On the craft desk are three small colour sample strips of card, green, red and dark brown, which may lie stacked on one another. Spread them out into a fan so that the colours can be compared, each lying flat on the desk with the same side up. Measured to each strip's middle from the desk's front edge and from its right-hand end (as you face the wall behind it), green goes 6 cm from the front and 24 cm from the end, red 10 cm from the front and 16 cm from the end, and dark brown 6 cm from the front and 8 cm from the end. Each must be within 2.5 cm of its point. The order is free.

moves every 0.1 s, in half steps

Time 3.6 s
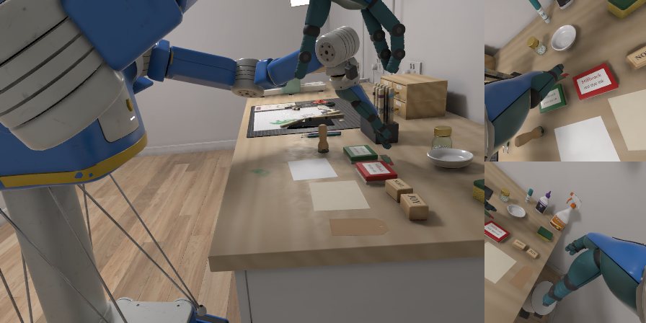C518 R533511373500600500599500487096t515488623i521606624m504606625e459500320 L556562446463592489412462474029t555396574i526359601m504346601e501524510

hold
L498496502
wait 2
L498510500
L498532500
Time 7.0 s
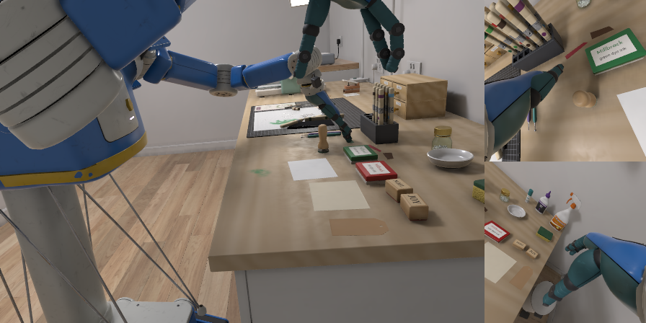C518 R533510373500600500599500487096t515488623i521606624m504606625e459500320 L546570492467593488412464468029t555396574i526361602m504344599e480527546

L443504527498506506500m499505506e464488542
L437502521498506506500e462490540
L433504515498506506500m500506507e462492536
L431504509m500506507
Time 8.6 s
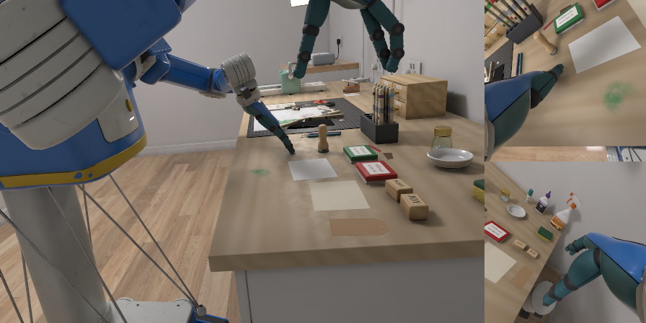C518 R533510373500600500599500487096t515488623i521606624m504606625e459500320 L502570475468594487413465465028t555396574i526360601m504347602e472529554

L451504439498490508500m502506507e552482463
L453504438496492508500e552484457
L457504436496492508500e555484451
L459504434498494506500e557482443
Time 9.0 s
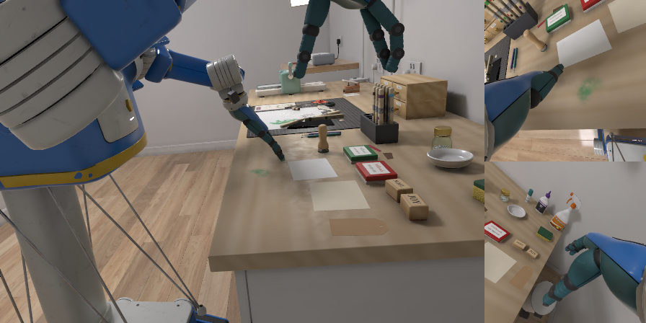C518 R533510373500600500599500487096t515488623i521606624m504606625e460500320 L494570463469594484415465460029t555396574i526360601m505346601e482525545

L463506432498494506500m501507507e557478437
L465506432e555474433
L467504430496496508500e552474428
L469504432m501507507e548466430
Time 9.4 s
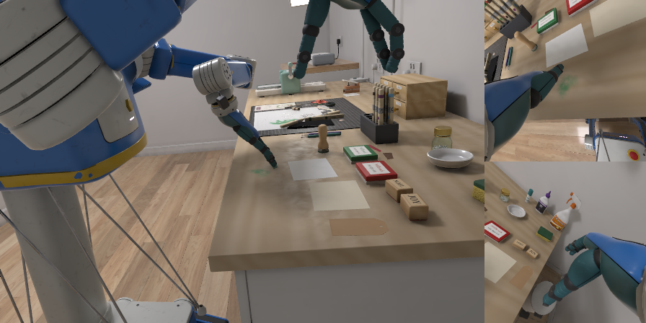C518 R533510373500600500599500487096t515488623i521606624m504606625e459500320 L489570450469594484417465457029t555396574i526359601m505346601e494520531

L471504432e544460428
L469504434m500507508e538460424
L469504434498502508500e530472421
L471504434e522490427
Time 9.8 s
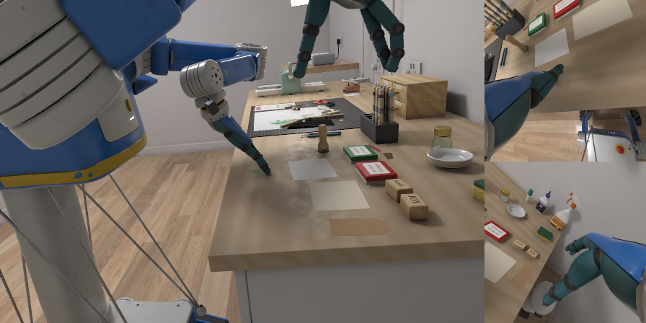C518 R533510373500600500599500487096t515488623i521606624m504606625e459500320 L484570437469594484417465457029t555396574i526359601m504346601e503512515

L471504434496504506500e513506431
L471506434
L471504434e505504430
L473504435496502508500m502507508e505484430
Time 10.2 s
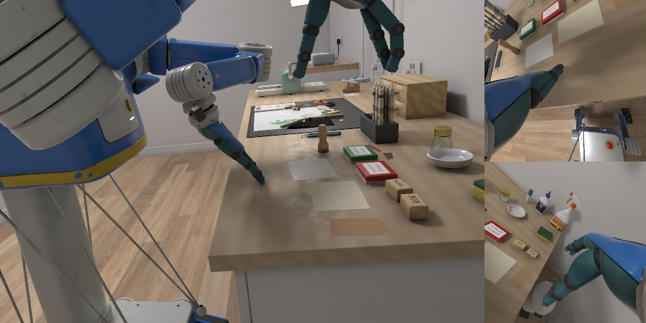C518 R533510373500600500599500487096t515488623i521606624m504606625e459500320 L479570425469594485416465458029t555396574i526359601m504346602e505512499

L475504437e503484436
L477504443m502507507
L482504455m502507507
L486500469m502506506
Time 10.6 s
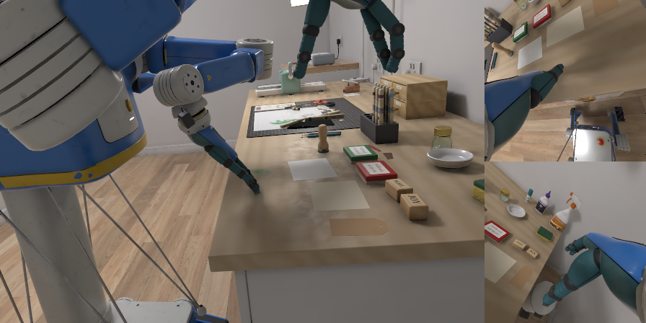C518 R533510372500600500599500487096t515488623i521606624m504606625e459500320 L476570414468594485416465459029t555396574i526359601m504346602e506510486

L491482486m502508508
L494466496496498506500e504474502
L498470500e504472504
Lm499496496e504482506
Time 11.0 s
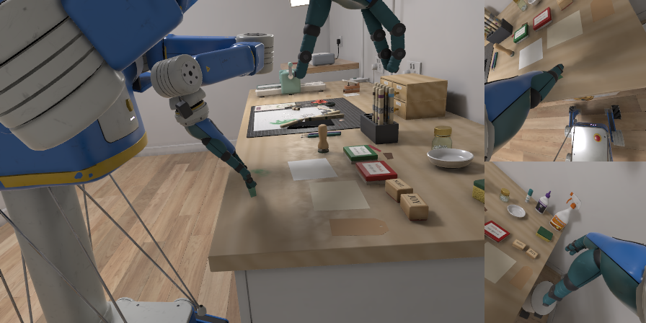C518 R533510372500600500599500487096t515488623i521606624m504606625e459500320 L475566413467593483417463459025t555396574i526359601m506354609e506506484

L498494502m498494494
Lm498494494
hold
L511492511
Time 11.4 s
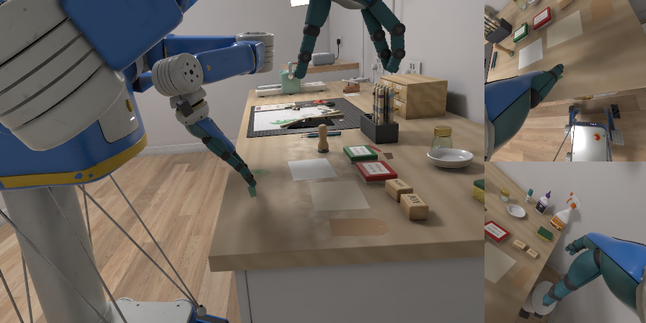C518 R533510372500600500599500487096t515488623i521606624m504606625e460500320 L475565413466592483417462459028t555396574i526359600m504347603e506506485

L533482524
L558474539500502500500
L577472552
L589474561
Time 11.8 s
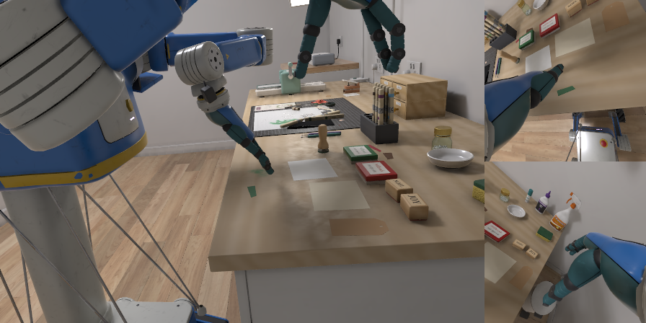C518 R533510372500600500599500487096t515488623i521606624m504606625e460500320 L485562419466592483417462459028t555396574i526359600m504347603e507502495

L595476563
L597480563500502500500
L595484563
L595488563
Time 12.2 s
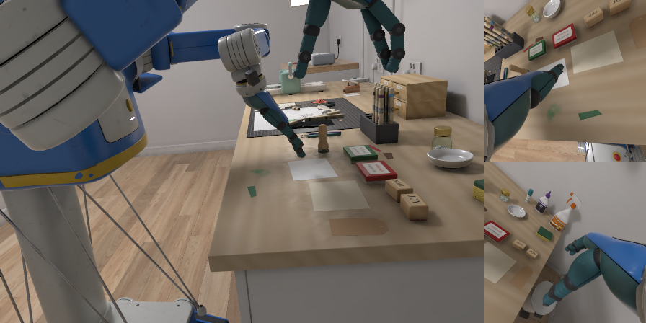C518 R533510373500600500599500487096t515488623i521606624m504606625e459500320 L506558433465592484417462460029t555396574i526359600m504347603e505499512

L597490563
L597492563e483488553
L597496563500502500500e484490543
L597498565e484494541
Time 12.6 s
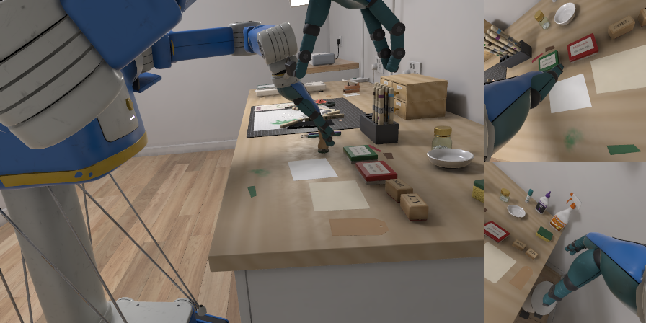C518 R533510373500600500599500487096t515488623i521606624m504606625e459500320 L526557445465592484416461461029t555396574i526359600m504347603e501496523

L595502563e489498527
L597502563
L597508563
L591512561500502498500
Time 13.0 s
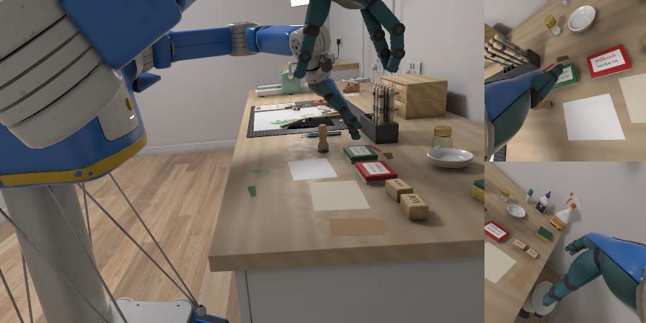C518 R533510373500600500599500487096t515488623i521606624m504606625e459500320 L545558457464592484416461461029t555396574i526359600m504347603e499496528

L581514554i500500499
L566512543
L549510530i500500499
L525506517i500496495
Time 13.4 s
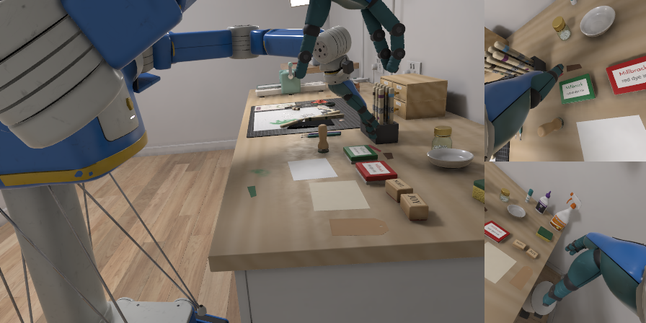C518 R533511373500600500599500487096t515488623i521606624m504606625e459500320 L557561465464592484416461462027t555396574i526362603m504347603e499498528

L510502508
hold
Li501496495
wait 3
L498496500
L498496498
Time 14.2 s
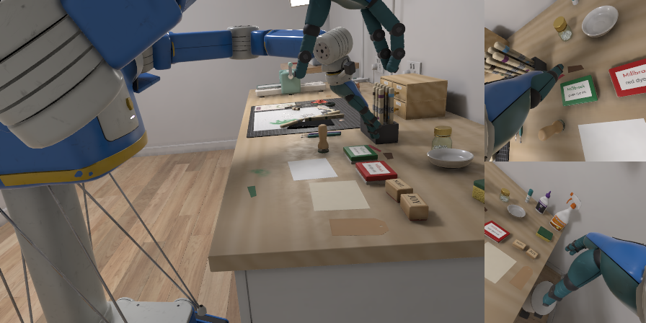C518 R533510373500600500599500487096t515488623i521606624m504606625e459500320 L558562466465592484416462462028t555396574i527359600m504347603e499499528

hold
L498498500
hold
hold
L498518500
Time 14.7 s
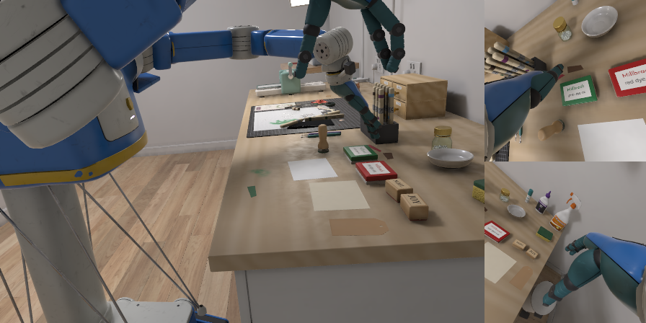C518 R533510373500600500599500487096t515488623i521606624m504606625e459500320 L558562465465592484416462462029t555396574i527359600m504347603e499499528

L498538502
L498548502
L498538502
L494522510e498508504
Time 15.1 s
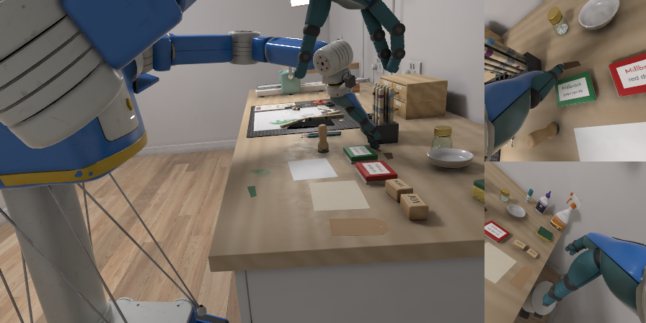C518 R533511373500600500599500487096t515488623i521606624m504606625e459500320 L558569466465592484416461462029t555396574i527359600m504347602e499503527

L491512524500504500500e493498516
L490510548498506502500m500501501
L487506563498510504500
L482506575498512504500
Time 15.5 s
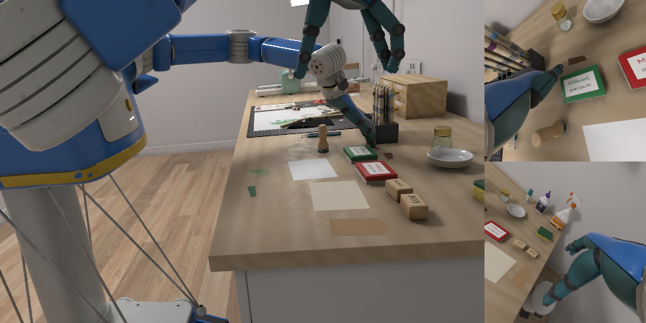C518 R533511372500600500599500487096t515488623i521606624m504606625e459500320 L557570473467593486413464465030t555396574i527359600m505344598e496501534

L480504577498512506500m499504505
L476504573498512506500m499505506
L473504563498510506500m498505506
L467504554500510506500i500501500m498506507
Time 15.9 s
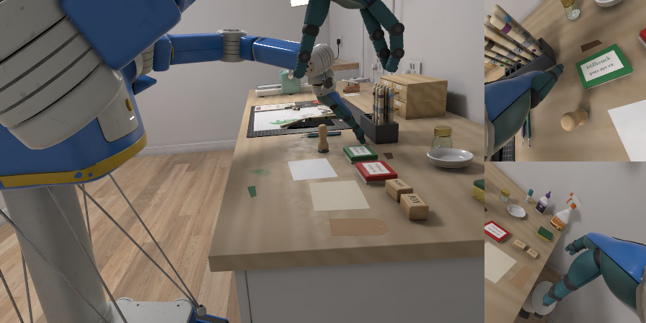C518 R533510373500600500599500487096t515488623i521606624m504606625e459500320 L553570486466593489411464473030t555396574i527359600m505344598e489500544

L462504548500510506500m498506507
L454506542500508506500m498507508
L448506537498506506500i500495494m499507508
Re500500500 L440506529498506506500m499507508e464484534
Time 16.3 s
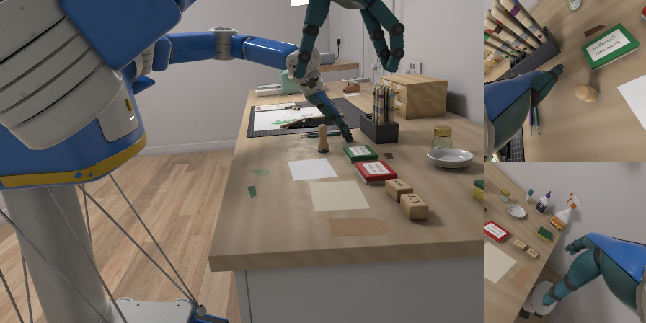C518 R533510373500600500599500487096t515488623i521606624m504606625e459500320 L545570494466593491409464478028t555396574i526362603m504345600e482498552

L435506525m499508508
L431506517m499507508
L427506508m500507507
L428506498m500507507
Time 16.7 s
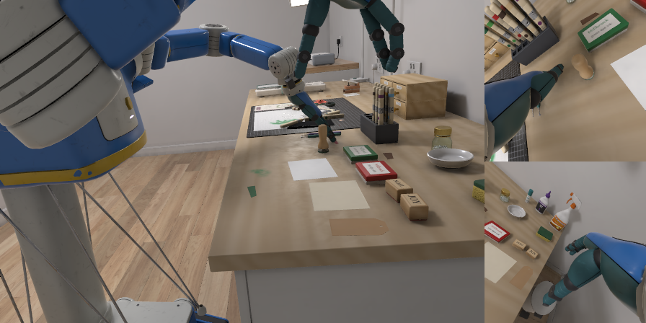C518 R533510373500600500599500487096t515488623i521606624m504606625e459500320 L533570497466594492409465480029t555396574i526360601m503346601e474494558

L430506489500496508500
L433506479498492508500m500507507
L435506471498490508500m500507508
L436506463498488508500m501506507
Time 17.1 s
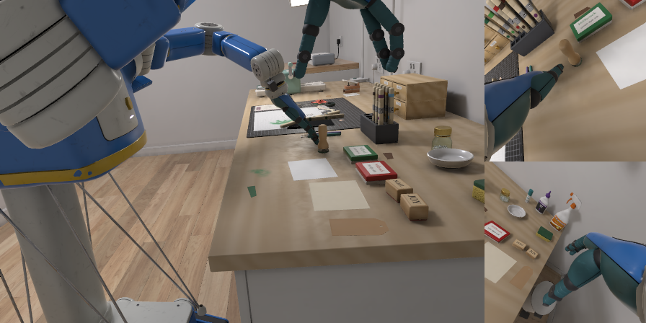C518 R533510373500600500599500487096t515488623i521606624m504606625e459500320 L522570494467594490409465476028t555396574i526360601m503347602e471493561

L436506457498486508500
L438506451498486508500e523508483
L440506449498486508500
L443506447498486510500
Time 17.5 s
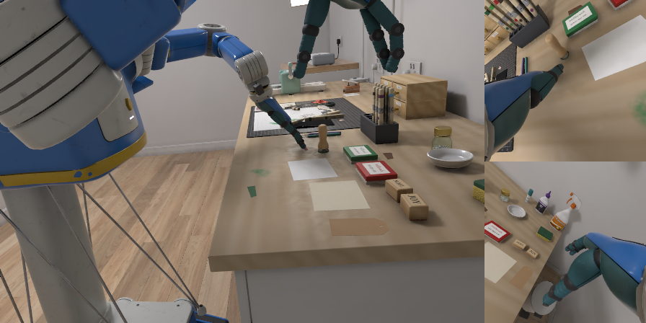C518 R533510373500600500599500487096t515488623i521606624m504606625e459500320 L511570484468594487412465468029t555396574i526360601m504347602e474494558

L443506445498486510500
L445506445498488508500
L445506443498488508500
L447506443498490508500
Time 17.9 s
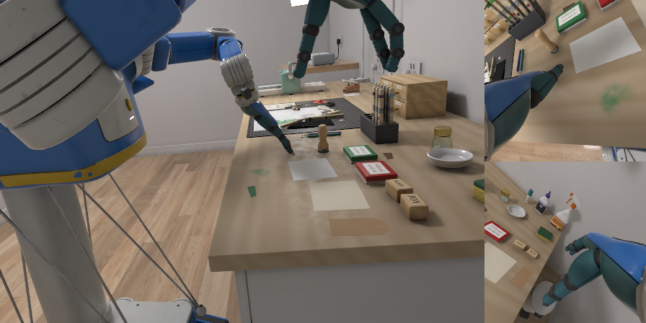C518 R533510373500600500599500487096t515488623i521606624m504606625e459500320 L502570475469594485415465461029t555396574i526359601m504346602e481499552

L451506441m501507507
L455506444496496508500
L461506444
L467506442e537524446
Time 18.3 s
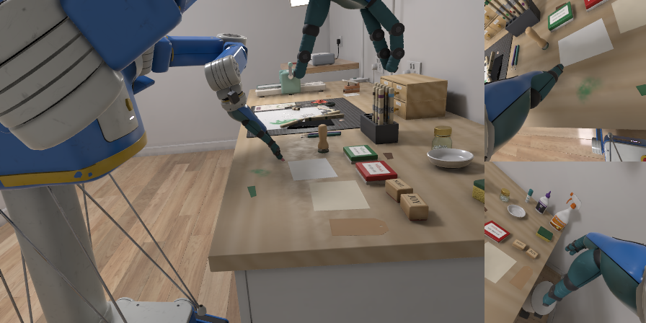C518 R533510373500600500599500487096t515488623i521606624m504606625e460500320 L494570463469594483417465457029t555396574i526359601m504346601e490504543

L473506439m501507508e539518440
L477506435498502508500e537522434
L479506433498504508500e533524434
L481504433496506508500
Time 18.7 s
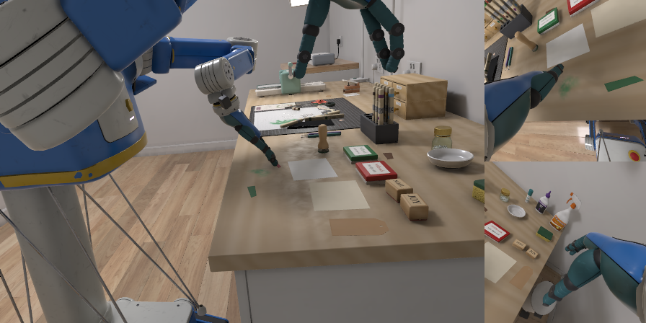C518 R533510373500600500599500487096t515488623i521606624m504606625e460500320 L490570451469594484417465457029t555396574i526359601m504346601e498508529

L481504435496508508500
L481506435496508508500m502508508
L483506435496508508500
L485506435496508508500m502508508
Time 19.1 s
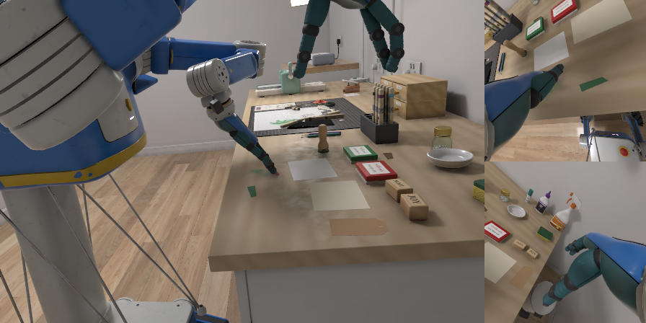C518 R533510373500600500599500487096t515488623i521606624m504606625e460500320 L487570438468594485415465461029t555396574i526359601m504346601e503511515

L485506435496510508500
L485506435496510508500m502508508
L485506435496508508500
L487506437496508508500
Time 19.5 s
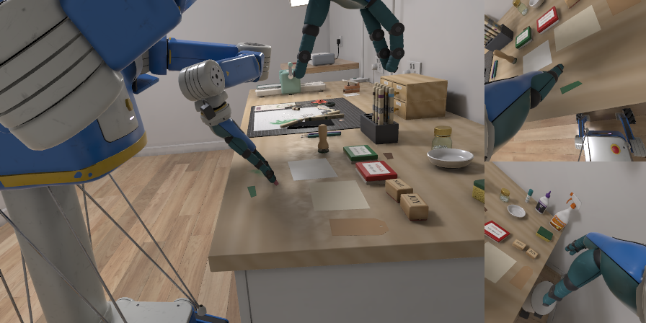C518 R533510373500600500599500487096t515488623i521606624m504606625e460500320 L485570426467594487413465466028t555396574i526359601m504347602e505512502

L487506437496508508500e503502446
L489506435496510508500e501502446
L489506435498510508500
L487506435498508508500m502508508
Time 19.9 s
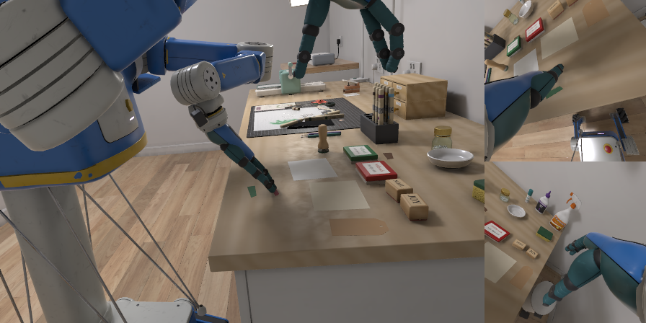C518 R533510373500600500599500487096t515488623i521606624m504606625e460500320 L484570413467594490411465471028t555396574i526359600m504347602e505512489

L487506437496508508500
L489506439496508508500
L491506443496508508500
L492506456496506508500
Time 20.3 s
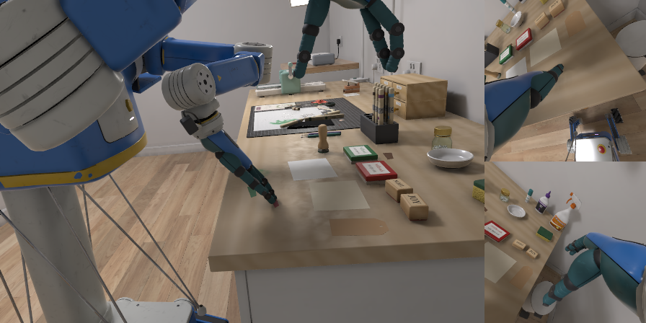C518 R533510373500600500599500487096t515488623i521606624m504606625e460500320 L482570401466594491410465475028t555396574i526359600m504348603e504512477

L494502470m502507508
L495484486
L496466496498502508500
L498470502
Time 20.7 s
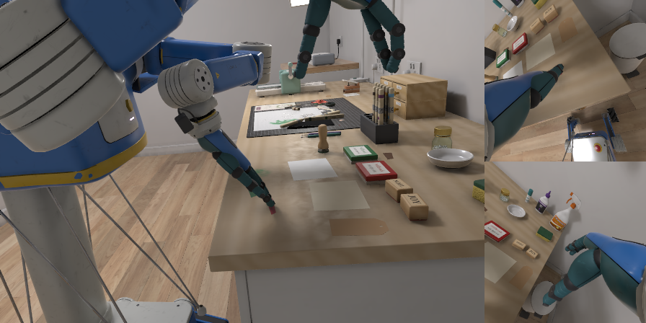C518 R533511372500600500599500487096t515488623i521606624m504606625e460500320 L482567397465593491410464476026t555396574i526359600m506353609e503511474

L498482502m499497497
Lm499494494
Lm499494493
L500498502m499496495
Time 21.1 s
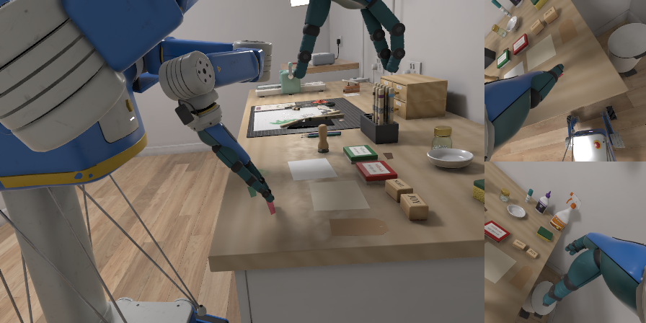C518 R533510372500600500599500487096t515488623i521606624m504606625e460500320 L481565397463593491410462477027t555396574i526359600m505350606e504510475

hold
hold
L500498504i501500500
hold
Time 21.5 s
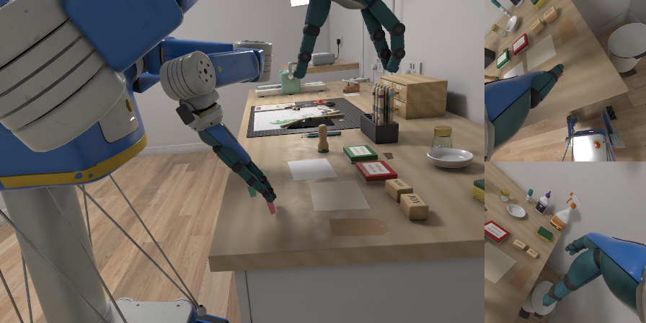C518 R533510372500600500599500487096t515488623i521606624m504606625e460500320 L482565397463592491410462477028t555396574i526360601m504347602e504510475

hold
Li500500499
hold
hold
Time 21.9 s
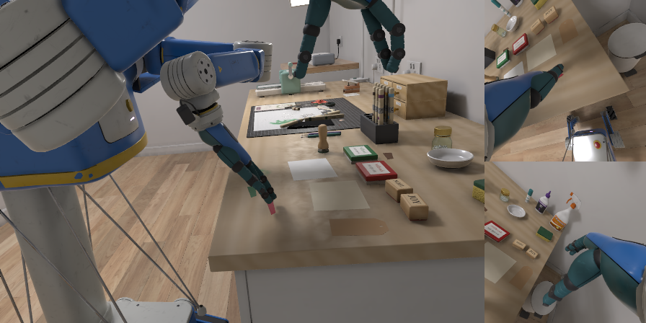C518 R533510372500600500599500487096t515488623i521606624m504606625e460500320 L482565397463592491410462477027t555396574i527362604m504347602e504510475

L521486515498498500500i500496496
L548476532498496500500i500494493
L576470550500494500500
L589472559500494500500e512476571
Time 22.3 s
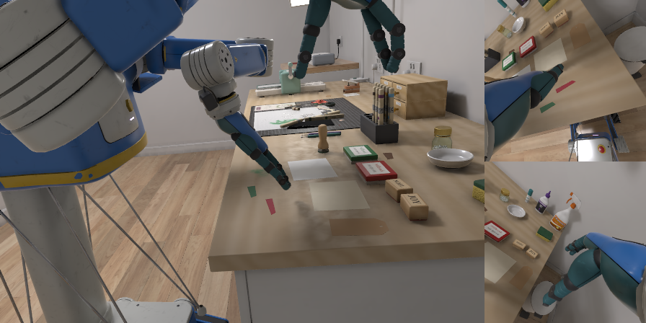C518 R533511372500600500599500487096t515488623i521606624m504606625e460500320 L492562404463592489411462475029t555396574i526359600m504347602e505508482

L599474565500494500500i500500499e510474579
L601476565500494500500e506476578
L605482567500492500500i500500499
L603486567500492500500i501496495
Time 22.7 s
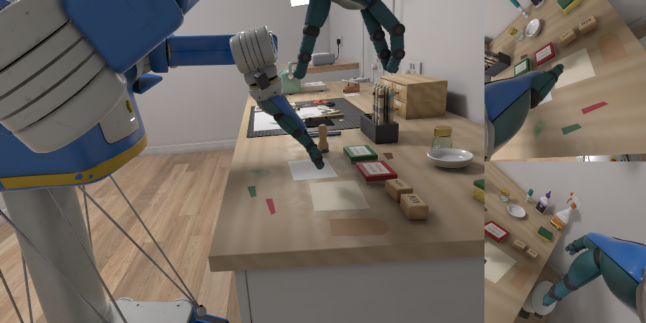C518 R533511373500600500599500487096t515488623i521606624m504606625e460501320 L513558416463592487413461471027t555396574i526362603m504347602e507504498

L603490567500492500500
L605492567500492498500
L603496567500492498500
L605500567500492498500
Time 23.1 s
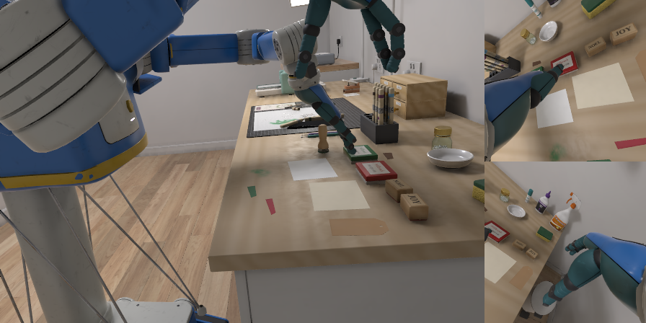C518 R533510372500600500599500487096t515488623i521606624m504606625e460501320 L533557429464592486414461466028t555396574i527360601m504347602e505503508

L605504567500492500500e495494526
L605508567500492500500i500497496
L597512563500494498500
L585516556500494498500
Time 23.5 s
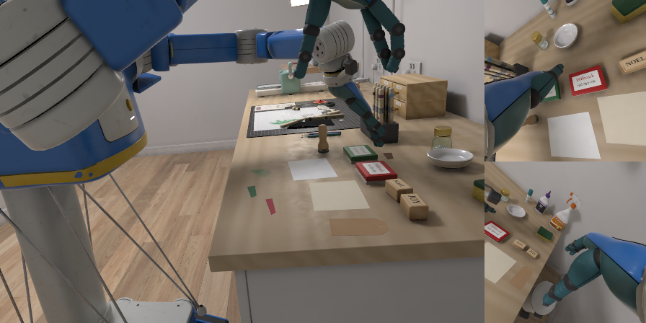C518 R533510373500600500599500487096t515488623i521606624m504606625e459500320 L551559440464592484416461462028t555396574i526360601m504347602e505502512

L564514543
L543510530500496498500
L521504515
hold
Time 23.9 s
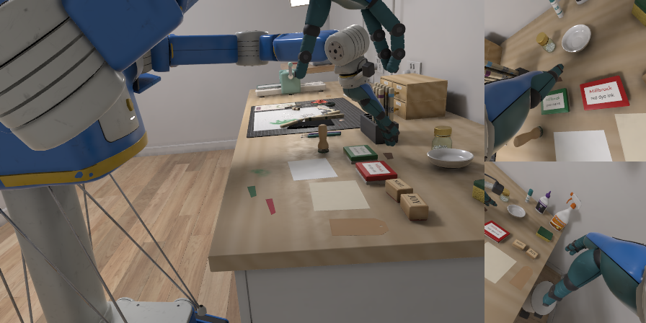C518 R533511373500600500599500487096t515488623i521606624m504606625e459500320 L561562447465592483417461460028t555396574i526360601m504347602e505503512

hold
hold
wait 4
L498516500
L498536500
